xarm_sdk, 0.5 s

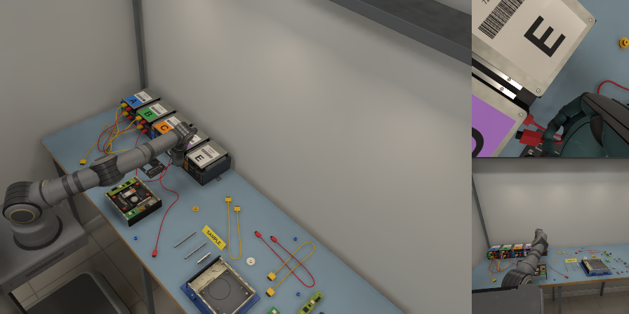R 612 -7 78, 9 78 -62, -21 -59 -78, 0, tips 12 31 90, 17 41 91, 5 37 54. Base. Camera -29 -872 1203, 54 44 -72, 71 -70 10
arm.set_servo_cartesian([612.4, -6.8, 78.4, -128.5, 6.7, -11.6])
arm.set_gripper_position(0)
arm.move_thumb(11.6, 30.8, 90.3)
arm.move_index(16.6, 41.0, 91.4)
arm.move_middle(5.2, 37.3, 54.4)
base.move(0.0, 0.0, 0.0)

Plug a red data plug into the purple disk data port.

arm.set_servo_cartesian([613.1, -5.5, 78.6, -125.6, 8.2, -11.3])
arm.set_gripper_position(3)
arm.move_thumb(15.4, 35.1, 88.4)
arm.move_index(17.2, 37.2, 88.6)
arm.move_middle(4.9, 37.3, 53.9)
base.move(0.0, 0.1, 0.0)
